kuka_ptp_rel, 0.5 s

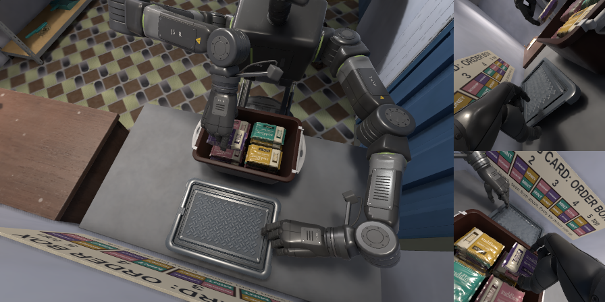R joints 146 27 -98 103 92 -83 76, 526 -51 182, -6 0 -100, 100 0 -6, 35, tips 15 13 124, 15 79 125, 6 45 63, -10 43 56, -22 42 51. L joints 111 24 -85 36 140 -74 -85, 731 139 76, 21 -32 -93, -1 95 -32, 39, tips 15 -10 124, 15 -84 126, 6 -43 74, -10 -40 66, -21 -40 59. Torso joints 102. Base. Camera 782 39 666, -40 -15 -90, -27 96 -4

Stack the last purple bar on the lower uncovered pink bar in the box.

R: PTP_REL {A1 0.04, A2 0.13, A3 0.02, A4 0.11, A5 0.03, A6 -0.03, A7 -0.02}
R: GRIP(19.7)
L: PTP_REL {A1 0.00, A2 -0.16, A3 0.02, A4 0.15, A5 -0.09, A6 0.23, A7 0.20}
L: GRIP(38.5)
